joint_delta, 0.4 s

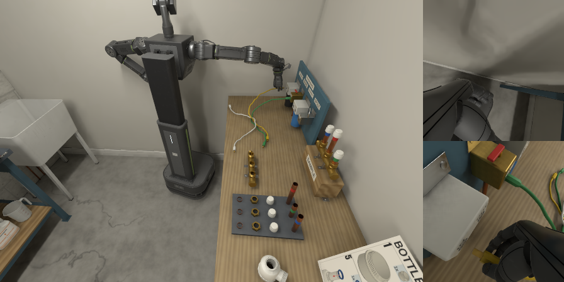R joints 74 82 -101 60 91 -63 154, 393 -693 1004, 59 -8 -81, -80 -20 -56, 11, tips 12 29 104, 20 53 105, 3 54 105, -8 36 47, -18 35 42. L joints -54 89 -24 138 164 10 -3, 163 168 967, -7 -96 -28, -46 -22 86, 81, tips 13 10 103, 18 -89 104, 3 -90 105, -11 -90 102, -24 -88 86. Torso joints 876. Base. Camera -1094 -755 1723, 68 31 -66, 37 -93 -5

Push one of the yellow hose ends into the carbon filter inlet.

R499546501582474503542489t508530484i498485494m501484492r500499501l500500500 L493501504500483500516500 B514489501
